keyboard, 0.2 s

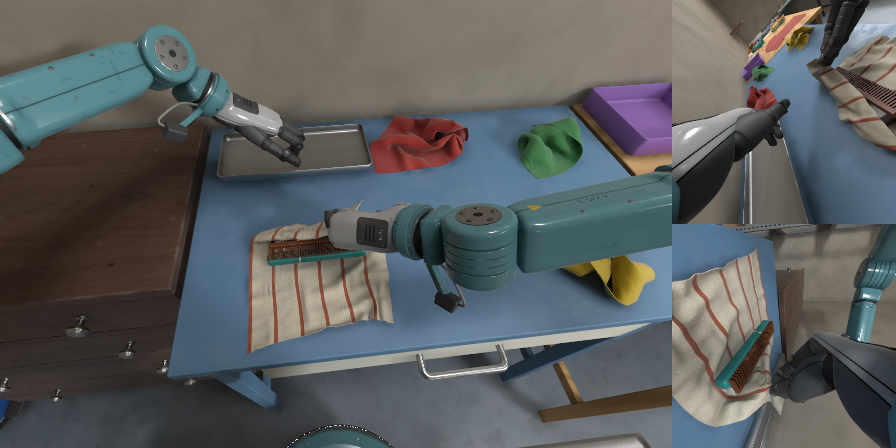R 19 399 293, -10 67 73, -99 -9 -5, 0, tips 15 37 126, 20 49 125, 5 48 125. L -125 405 429, -1 100 2, -97 0 -24, 0, tips 64 -96 80, 23 -81 105, 5 -84 111. Base. Head -6 54. Camera 1261, 0 81 58, 100 0 0

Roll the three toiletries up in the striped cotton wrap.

R> a1 r2 w2
